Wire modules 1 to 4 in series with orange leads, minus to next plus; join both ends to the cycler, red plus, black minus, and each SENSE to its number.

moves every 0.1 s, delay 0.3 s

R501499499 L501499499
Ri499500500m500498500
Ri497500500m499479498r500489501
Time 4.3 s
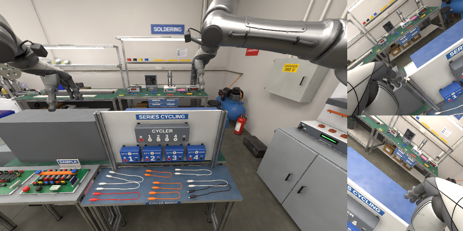C526 R526524377500600500492500600104t509490633i525612635m507613635r489613631e602499306 L403535351500600500508500400104t509510633i525388635m506387635r489387631e357533268

Ri494500500m498453484r499455493
Ri493500499m500442458r499437468
Rm501459454r500447443
Rm502483467r500476450
Rr501495477
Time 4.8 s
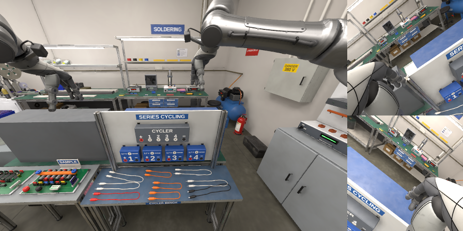C526 R526524377500600500492500600088t509490633i520612635m505576626r488581629e602499306 L403535351500600500508500400104t509510633i525388635m506387635r489387631e357533268

Rm500499493r502499493
Rm500500495r501500497
hold
hold
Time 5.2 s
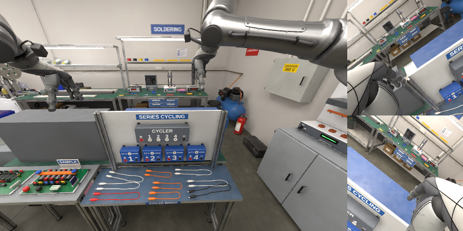C526 R526524377500600500492500600074t509490633i517612634m507547584r488543575e602499306 L403535351500600500508500400104t509510633i525388635m506387635r489387631e357533268

B497506499
B493518497
B488532494
B483543493
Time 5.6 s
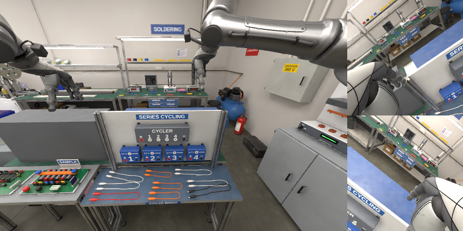C526 R526524377500600500492500600074t509490633i517612634m507547580r489543572e602499306 L403535351500600500508500400104t509510633i525388635m506387635r489387631e357533268

B479550492
B478554492
R502500499 B479554491
B480550491
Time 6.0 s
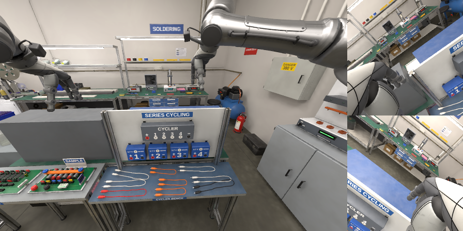C526 R526525377500600500492500600074t509490633i517612634m507547580r489543572e603499307 L403535350500600500508500400104t509510633i525388635m506387635r489387631e358532268

B483542493
B488531495
B493518497
hold
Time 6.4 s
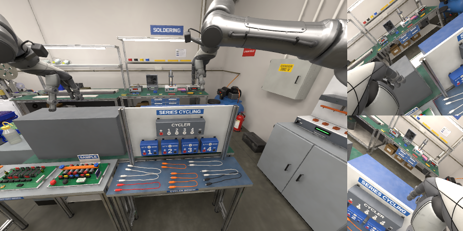C526 R527524378501600500492500600074t509490633i517612634m507547580r489543572e605499308 L404535351500600500508500400104t509510633i525388635m506387635r489387631e360533269

L506498500
hold
hold
hold
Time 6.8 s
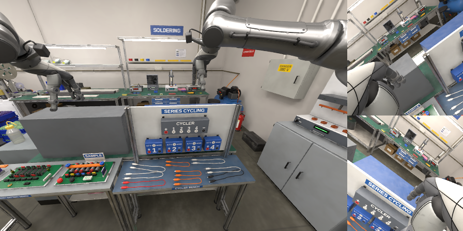C526 R528525378500600500492500600074t509490633i517612634m507547580r489543572e604499306 L404535352500600500508500400104t509510633i525388635m506387635r489387631e359533270

hold
hold
hold
hold
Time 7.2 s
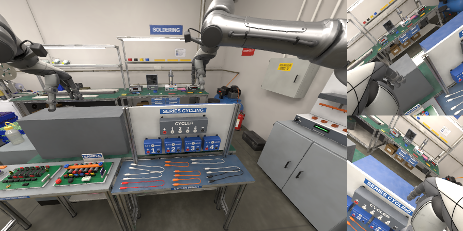C526 R526524377500600500492500600074t509490633i517612634m507547580r489543572e602499306 L403535351500600500508500400104t509510633i525388635m506387635r489387631e357533268

hold
hold
hold
hold
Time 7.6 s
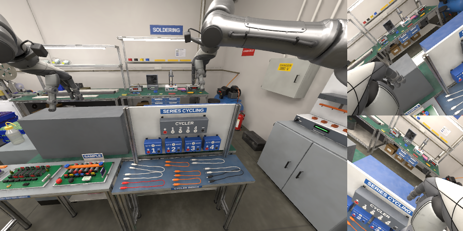C526 R527525377500600500492500600074t509490633i517612634m507547580r489543572e602499306 L403535351500600500508500400104t509510633i525388635m506387635r489387631e357533268

R501499498
hold
hold
hold
hold
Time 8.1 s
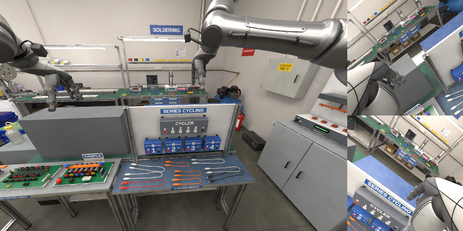C526 R526524377500600500492500600074t509490633i517612634m507547580r489543572e602499306 L403535351500600500508500400104t509510633i525388635m506387635r489387631e357533268

hold
R501502499 L501501498
R501507499e498509502 L501507498e501509502
R501514499e498517502 L501514499e501517503
R501520499e498522502 L501520499e501522503
R501524499e500523502 L501523499e500523502
R502524498e500523502 L501523499e500523501
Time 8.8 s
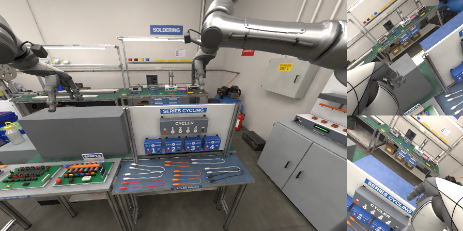C526 R526525377500600500492500600074t509490633i517612634m507547580r489543572e602499306 L403535351500600500508500400104t509510633i525388635m506387635r489387631e357533268

R502521498e499522502 L501521499e500522502
R501520498e498522502 L502520498e501522503
R501519499e498522502 L502520498e501522503
R501519499e498522502 L501519499e501522503
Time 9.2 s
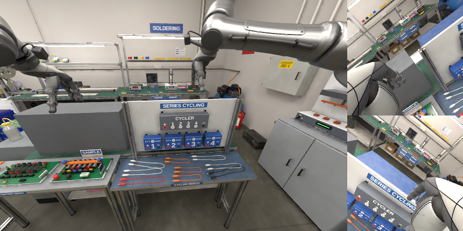C526 R527526377500600500492500600074t509490633i517612634m507547580r489543572e603501306 L403536351500600500508500400104t509510633i525388635m506387635r489387631e357534267

R501519499e498521502 L501518499e501521503
R501520499e498521502 L501519499e501521503
R501519499e498521502 L501518499e501521503
R501519498e498521502 L501519499e501521503
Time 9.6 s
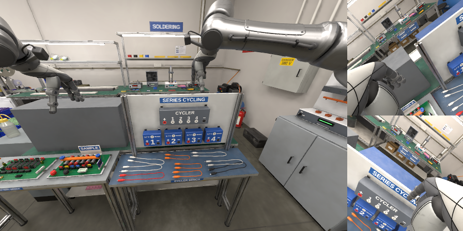C526 R527526377500600500492500600074t509490633i517612634m507547580r489543572e603500306 L403536351500600500508500400104t509510633i525388635m506387635r489387631e357533267

R501519498e499521502 L501519498e501521503
R501518499e498520502 L501518498e501521503
R501514499e497518501 L501514499e502519504
R501508499e496514501 L501508499e503514505
